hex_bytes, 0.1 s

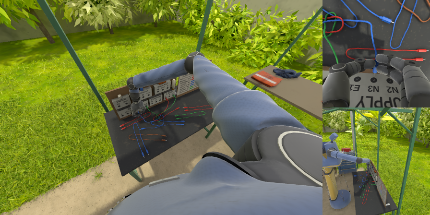R -212 820 626, -3 100 4, -86 -1 -52, 1, tips 0 -14 159, 15 8 161, -15 11 161. Base. Head -23 49. Camera 909, 0 76 65, 100 0 0

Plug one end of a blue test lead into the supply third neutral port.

7F77FE804800800800FFF8008008008008008008007F17F5800800800800800
